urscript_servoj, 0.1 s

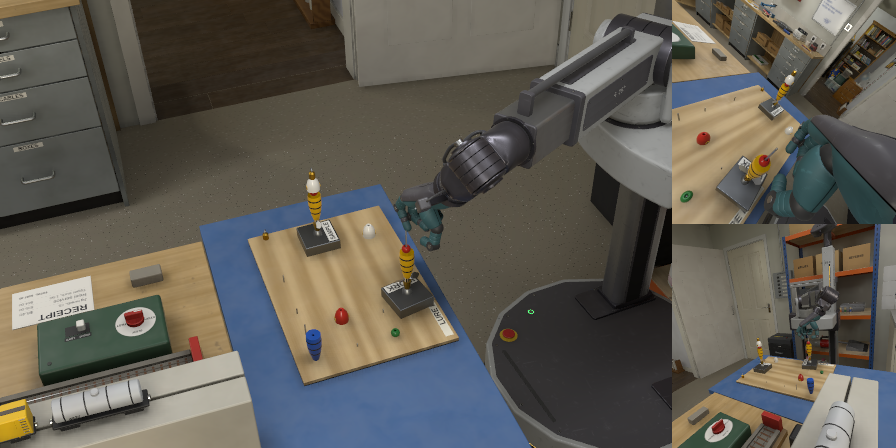R joints -29 96 108 -36 -100 105, 619 187 140, 11 5 -99, 19 -98 -3, 15, tips 17 24 104, 18 72 105, 6 36 86, -9 32 78, -18 32 70. Torso joints 655. Base. Camera 1094 1246 1126, -23 -74 -63, -93 35 -7
servoj([-0.5046, 1.6819, 0.108, -0.6316, -1.7477, 1.8302])
rq_move(214)
set_thumb([0.017, 0.024, 0.104])
set_index([0.018, 0.072, 0.105])
set_middle([0.006, 0.036, 0.086])
set_ring([-0.009, 0.032, 0.078])
set_little([-0.018, 0.032, 0.070])
set_torso([0.655])
set_base([0.000, 0.000, 0.0000])

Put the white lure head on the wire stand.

servoj([-0.4599, 1.6856, 0.085, -0.6355, -1.6562, 1.7316])
set_index([0.018, 0.071, 0.105])
set_middle([0.006, 0.036, 0.085])
